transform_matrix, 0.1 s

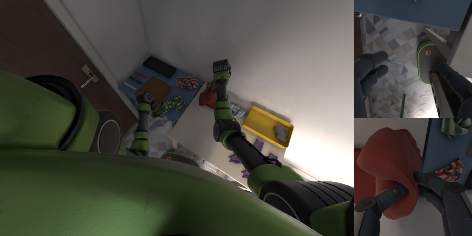R 660 -48 959, 12 31 -94, 4 95 32, 2, tips 0 -11 143, 12 8 147, -12 9 147. L 372 244 860, 0 2 -100, -18 -98 -2, 75, tips 0 47 146, 12 -45 146, -12 -45 147. Base. Camera 89 19 1670, 37 12 -92, 31 -95 0
right matrix: -0.992 0.036 0.120 0.660 0.072 0.948 0.309 -0.048 -0.103 0.315 -0.943 0.959; gripper: 0.002; thumb: 0.000 -0.011 0.143; index: 0.012 0.008 0.147; middle: -0.012 0.009 0.147
left matrix: 0.984 -0.180 0.003 0.372 -0.180 -0.983 0.018 0.244 0.000 -0.018 -1.000 0.860; gripper: 0.075; thumb: 0.000 0.047 0.146; index: 0.012 -0.045 0.146; middle: -0.012 -0.045 0.147
base: 0.000 0.000 0.000

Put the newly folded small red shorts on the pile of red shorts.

right matrix: -0.982 0.141 0.123 0.693 0.175 0.927 0.331 -0.065 -0.068 0.346 -0.936 0.959; gripper: 0.000; thumb: 0.000 0.014 0.129; index: 0.012 -0.015 0.133; middle: -0.012 -0.016 0.133
left gripper: 0.076; middle: -0.012 -0.046 0.147
